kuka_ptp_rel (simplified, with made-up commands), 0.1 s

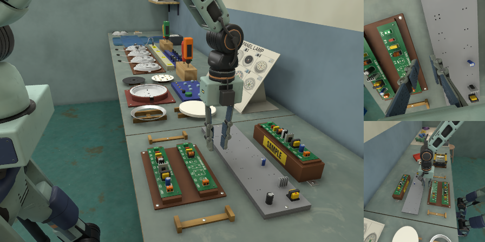R joints 6 43 12 101 -14 38 -79, 535 25 80, 0 -1 -100, 100 5 0, 29. Torso joints 400. Base. Camera 304 -591 467, 18 88 -45, 98 -20 0

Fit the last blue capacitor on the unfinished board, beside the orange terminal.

PTP_REL {A1 0.67, A2 2.92, A3 0.19, A4 -5.97, A5 -0.01, A6 3.09, A7 -1.48}
GRIP(24.9)
